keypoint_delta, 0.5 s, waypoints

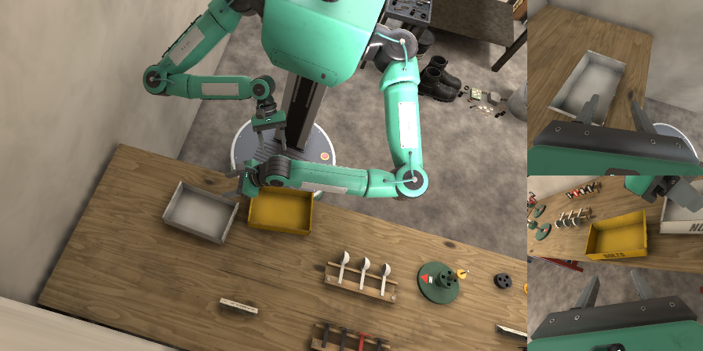R 141 1141 657, 25 70 -67, -96 25 -10, 60. L -10 1139 511, -69 72 8, 12 1 99, 60. Base. Camera 2097, 8 90 43, 100 -9 0

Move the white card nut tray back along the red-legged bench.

R500500500500500500500500500 L553480521466485449514487451 B500500500
